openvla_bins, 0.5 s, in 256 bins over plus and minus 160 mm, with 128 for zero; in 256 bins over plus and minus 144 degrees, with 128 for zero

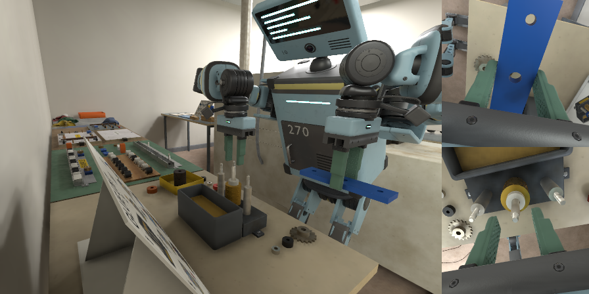R 38 33 647, -1 97 23, -60 -20 78, 40. L 236 63 435, -4 97 24, -82 11 -57, 44. Base. Camera 369, 2 -97 -24

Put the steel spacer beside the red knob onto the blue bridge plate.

101 105 203 128 128 128 74 60 111 199 128 128 128 76 128 128 128
